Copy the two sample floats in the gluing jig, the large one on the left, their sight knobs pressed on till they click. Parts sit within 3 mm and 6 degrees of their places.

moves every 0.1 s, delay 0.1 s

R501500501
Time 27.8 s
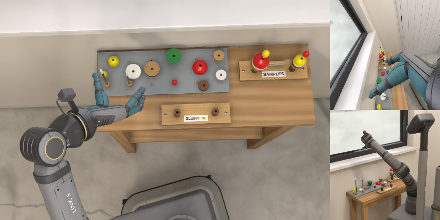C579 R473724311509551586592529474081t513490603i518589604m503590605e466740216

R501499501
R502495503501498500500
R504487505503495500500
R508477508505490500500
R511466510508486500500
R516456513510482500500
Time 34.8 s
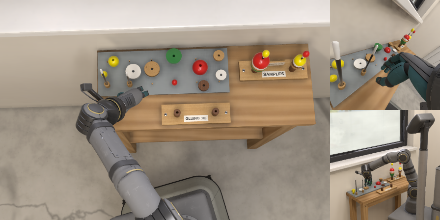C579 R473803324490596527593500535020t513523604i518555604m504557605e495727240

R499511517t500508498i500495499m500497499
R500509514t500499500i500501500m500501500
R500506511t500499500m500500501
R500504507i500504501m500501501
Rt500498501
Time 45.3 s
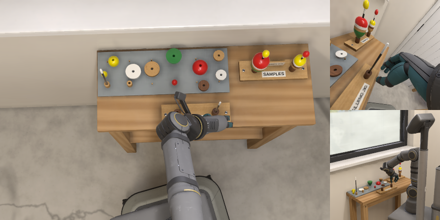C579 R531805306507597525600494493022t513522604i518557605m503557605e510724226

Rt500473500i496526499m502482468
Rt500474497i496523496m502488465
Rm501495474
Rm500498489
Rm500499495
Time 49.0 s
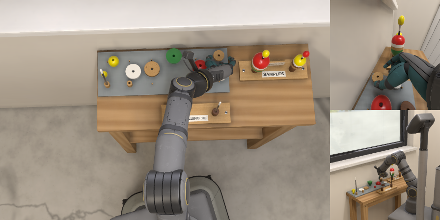C579 R536811352505573569600500492029t512511604i513568605m505536563e498734257

R501512508
R500512508
R500510507
R500507505
hold
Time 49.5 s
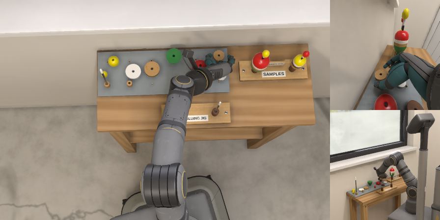C579 R536815355506572569600500492029t512511604i513568605m505536563e496736260

hold
hold
Rt500503500i500497500
Rt500505500i500495500
Ri500495500
Rt500505500i500495500
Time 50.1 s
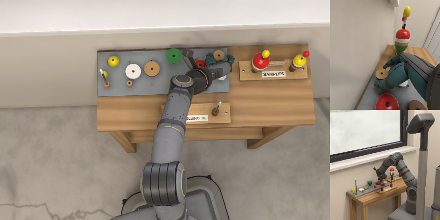C579 R536816355506572569600500492024t512514604i513565606m505536563e496737261

Rt500504500i500494500
Rt500504500i500494500
Rt500504500i500494500
Rt500501500i500498500
Rt501505499i501494499m500500499
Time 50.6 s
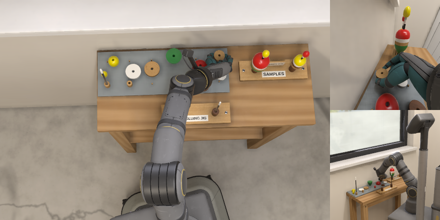C579 R536816355505572569600500492018t512518605i513559606m505536563e496737261

Rt501507499i501493498m500500497
Rt501509498i501491498
Rm500500497
Rm500500497
Rt500506499i500493499
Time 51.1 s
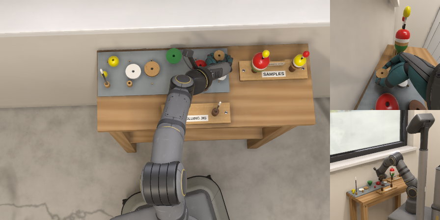C579 R536816355505572569600500492016t513518604i513558605m505536559e496737261

Rt500504499i500495499m500500497
hold
Rm500500499
R501498500t500506499
R500493500500501500500
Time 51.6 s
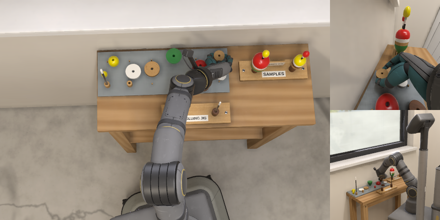C579 R536816355506572569600500492017t513518604i513558605m505536556e496737261

R500486500500503500500
R500479501500505500500
R499472496500507500500
R499466487500509500500
R497460475500512500500
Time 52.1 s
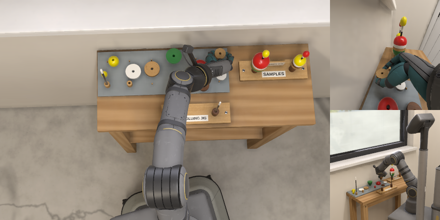C579 R536809355509572569599500487017t512518604i512558606m505536556e497735259

R496455464500515500500
R495452456500517500500
R494452450499518500500
R494453447499519500500i501494499
R494456445499519500500t500507499i501493498
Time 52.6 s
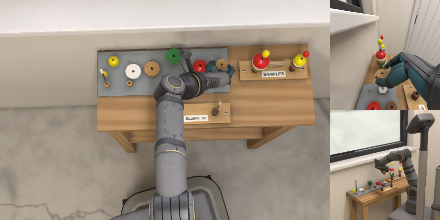C579 R535791339523572566594500467017t512518604i512558606m505536556e501728246

R494459446499518500500t500508499i501492498m500501499
R495465448499516500500
R496473454499513499500t501508499m500501498
R497482462500510499500
R498490473500507499500
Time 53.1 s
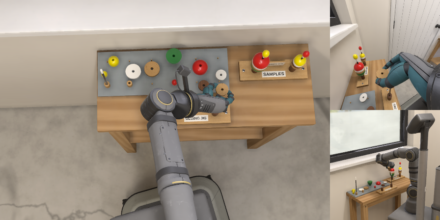C579 R533777319536572559585500448017t512518604i513557605m505538555e507724231

hold
Rt501507499i501494499
Rt500505499i500496499m500500501
Rm500499502
Rt500506499
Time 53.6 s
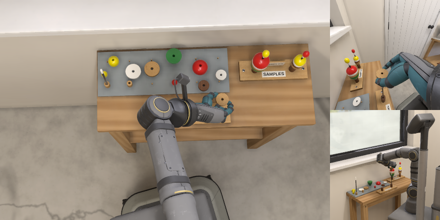C579 R533775314539572558583500444017t512518604i512558605m505538555e509724226

R500500501499501500500i501495499
R500502501498501500500
R500505502496501499500
R500507502496500499500
R500508502496500499500
